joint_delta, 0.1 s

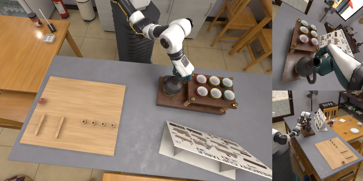R joints 68 -11 66 7 -96 -16, 678 -87 242, 0 0 -100, 88 47 0, 31, tips 15 21 125, 24 67 126, 6 67 125, -10 43 56, -22 42 51. Torso joints 348. Base. Camera 870 -442 791, -35 20 -91, 44 90 3

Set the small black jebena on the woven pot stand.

R487496504494509501485t503532490i497482495m500487495r500500500l501499501 B500500500
